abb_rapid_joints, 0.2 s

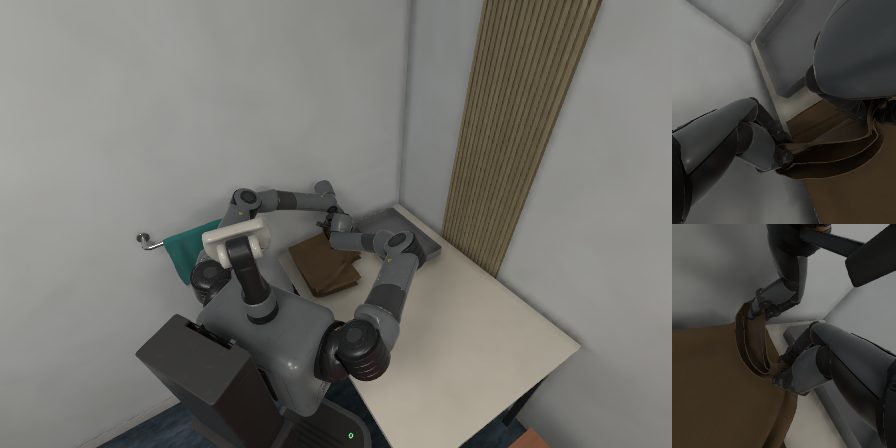R joints 95 23 -104 81 57 -45 96, 648 134 109, -1 15 -99, 99 14 1, 1, tips 18 34 124, 24 52 125, 6 51 126, -13 48 121. L joints 93 45 -109 69 94 -51 19, 717 231 106, -23 33 -92, -90 30 33, 0, tips 13 -36 123, 24 -48 124, 6 -49 125, -13 -47 121. Torso joints 560. Base. Camera -212 -367 1034, 65 40 -64, 47 -88 -8
T_ROB_R: MoveAbsJ [94.6,22.6,-104.2,80.8,57.2,-44.9,95.6], vmax, fine, tool0;
T_ROB_R: g_MoveTo 0.7;
T_ROB_R: Set_thumb [17.9,34.4,124.3];
T_ROB_R: Set_index [23.9,52.0,125.4];
T_ROB_R: Set_middle [5.6,51.2,125.8];
T_ROB_R: Set_ring [-12.6,47.5,121.0];
T_ROB_L: MoveAbsJ [92.7,45.5,-108.6,68.9,93.5,-50.9,19.4], vmax, fine, tool0;
T_ROB_L: g_MoveTo 0.0;
T_ROB_L: Set_thumb [13.3,-36.3,123.0];
T_ROB_L: Set_index [23.5,-47.9,124.1];
T_ROB_L: Set_middle [5.6,-49.4,124.6];
T_ROB_L: Set_ring [-12.6,-47.3,120.9];
Set_torso [560.3];
Set_base [0.0,0.0,0.0];

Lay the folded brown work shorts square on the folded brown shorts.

T_ROB_R: MoveAbsJ [94.4,22.5,-104.3,80.5,57.3,-44.7,95.2], vmax, fine, tool0;
T_ROB_R: g_MoveTo 0.0;
T_ROB_R: Set_thumb [22.1,72.9,104.9];
T_ROB_R: Set_index [21.7,27.4,112.9];
T_ROB_R: Set_middle [5.6,37.3,117.5];
T_ROB_R: Set_ring [-12.6,47.8,120.9];
T_ROB_L: MoveAbsJ [92.4,44.9,-108.5,67.9,93.8,-51.2,18.8], vmax, fine, tool0;
T_ROB_L: g_MoveTo 0.4;
T_ROB_L: Set_thumb [21.9,-72.9,104.5];
T_ROB_L: Set_index [21.6,-26.4,112.3];
T_ROB_L: Set_middle [5.6,-38.3,118.3];
T_ROB_L: Set_ring [-12.1,-47.3,120.9];
Set_base [0.1,0.0,0.0];
